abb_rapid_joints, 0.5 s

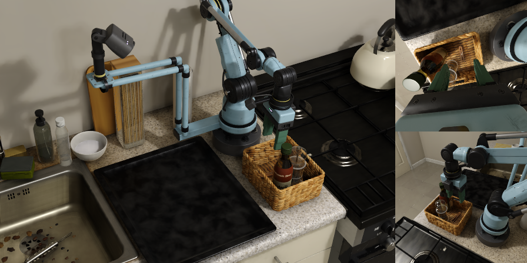R joints -4 -37 99 -3 90 -82, 193 0 156, -1 -6 -100, -100 8 0, 57. Camera 1357 -904 1383, -67 38 -64, 47 88 2
MoveAbsJ [-3.5,-37.5,98.8,-3.2,90.5,-81.6], vmax, fine, tool0;
g_MoveTo 57.4;

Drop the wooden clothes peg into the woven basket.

MoveAbsJ [-9.1,-35.8,78.9,-3.1,90.8,-76.0], vmax, fine, tool0;
g_MoveTo 94.0;
